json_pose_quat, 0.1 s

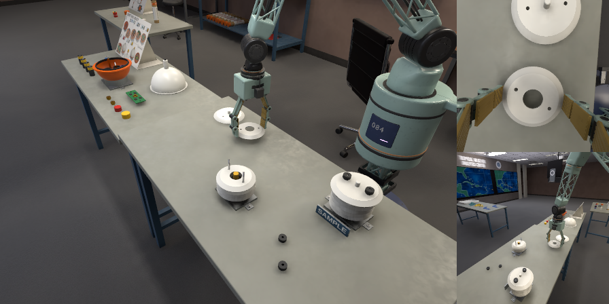R 595 -324 40, 0 -1 -100, -99 13 0, 124. Camera 1276 478 729, -46 -64 -61, -81 58 -1
{"arm": {"position": [0.595, -0.324, 0.040], "rotation": [0.000, 0.660, -0.751, 0.003], "gripper": 0.124}}

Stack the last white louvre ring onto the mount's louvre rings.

{"arm": {"position": [0.599, -0.320, 0.093], "rotation": [0.001, 0.613, -0.790, 0.001], "gripper": 0.120}}
